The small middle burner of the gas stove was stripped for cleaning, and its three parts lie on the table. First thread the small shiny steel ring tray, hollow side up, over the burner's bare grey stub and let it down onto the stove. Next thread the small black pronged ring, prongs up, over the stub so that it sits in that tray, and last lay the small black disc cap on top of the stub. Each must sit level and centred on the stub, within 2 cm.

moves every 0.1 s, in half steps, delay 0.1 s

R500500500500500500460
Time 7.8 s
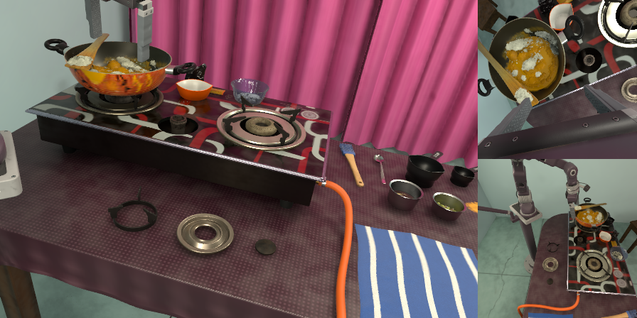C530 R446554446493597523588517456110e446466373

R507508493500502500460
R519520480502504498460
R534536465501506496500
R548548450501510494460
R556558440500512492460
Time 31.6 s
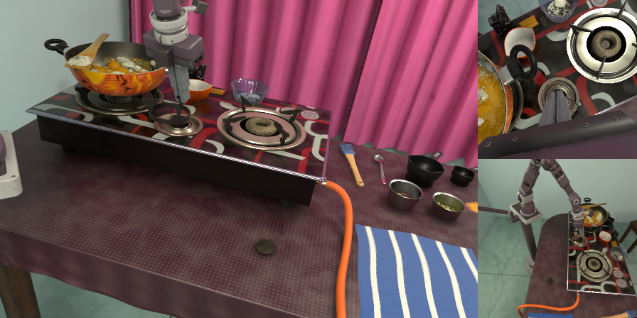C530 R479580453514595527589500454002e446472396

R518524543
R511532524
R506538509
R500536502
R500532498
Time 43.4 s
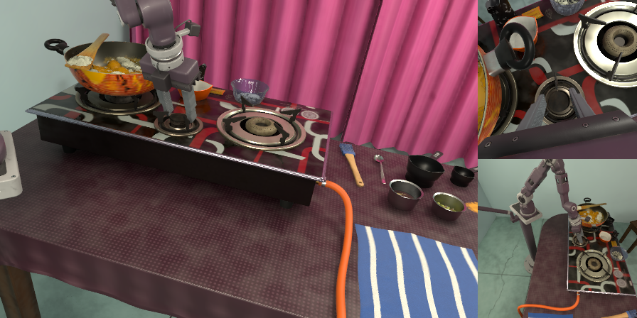C530 R478591453515593534592500460049e438476412

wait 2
R500482500
R500466498500500502537
R499452496
R499452492502500500500e512472435
R495452487e480472461
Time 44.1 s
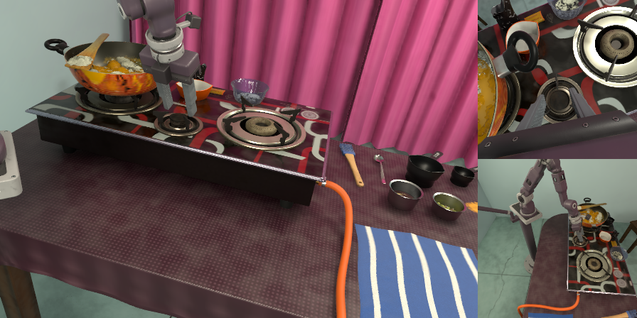C530 R477586453515593534592500460061e442473403

R486448468500500500500e452466471
R476442448
R472440438
R475448442
R479460453
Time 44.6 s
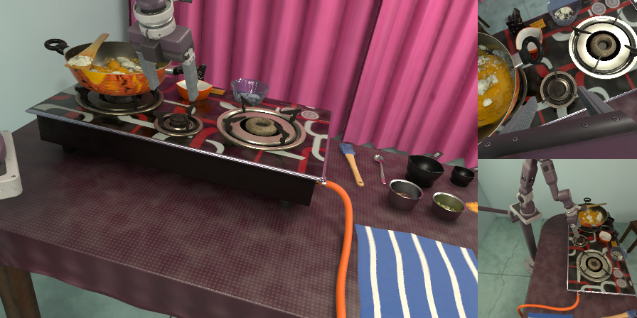C530 R474572444516592535591499460086e431464392

R483472467498500502500
R490484481
hold
R500500498
hold
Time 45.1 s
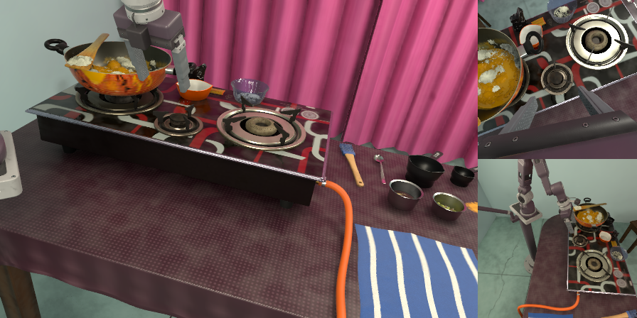C530 R471566437515593535591500460086e425460385

hold
hold
hold
hold
hold
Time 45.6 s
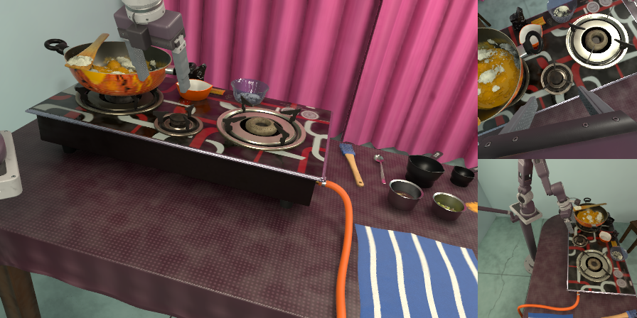C530 R471566437515593534591500460086e425460386

hold
hold
hold
hold
hold
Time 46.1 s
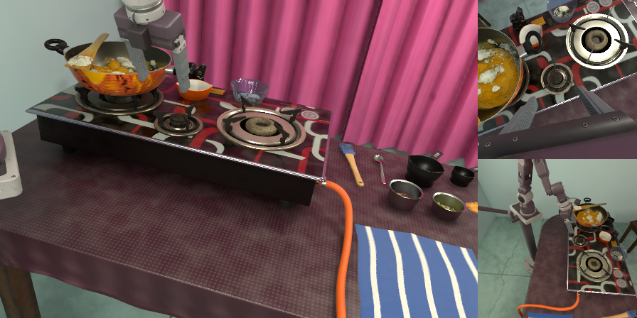C530 R471566437515593534591500460086e425460386

done
